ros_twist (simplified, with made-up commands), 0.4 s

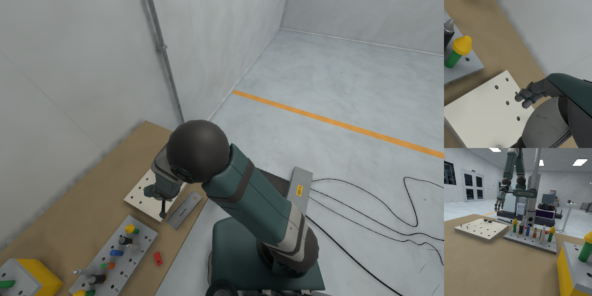R 273 459 161, 12 -4 -99, 27 96 0, 88, tips 15 -5 124, 24 98 126, 6 98 126. Base. Head 0 54. Camera 14 173 898, 59 0 -81, 0 -100 0

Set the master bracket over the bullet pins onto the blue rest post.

twist: {linear: {x: 0.000, y: -0.001, z: 0.001}, angular: {x: 0.00, y: 0.00, z: 0.00}}
gripper: {position: 0.088}
thumb: {thumb_x: 0.000, thumb_y: 0.000, thumb_z: 0.000}
index: {index_x: 0.000, index_y: 0.000, index_z: 0.000}
middle: {middle_x: 0.000, middle_y: 0.000, middle_z: 0.000}
cmd_vel: {linear: {x: -0.256, y: 0.027}, angular: {z: -0.545}}
head: {pan: 0.00, tilt: 0.00}
